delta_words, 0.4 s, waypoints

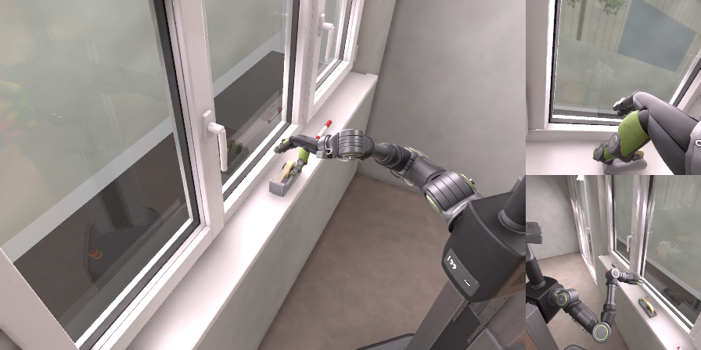R 74 744 860, -53 85 -6, -50 -25 83, 74, tips 17 5 113, 24 95 111, 7 95 115, -12 96 111, -29 93 93. Camera 952, 0 68 73, 100 -1 0

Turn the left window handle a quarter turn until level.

R left 51 up 84 near 81 tipnear 13 cw 19 tipleft 16 close 1t500500500i500500500m500500500l500500500
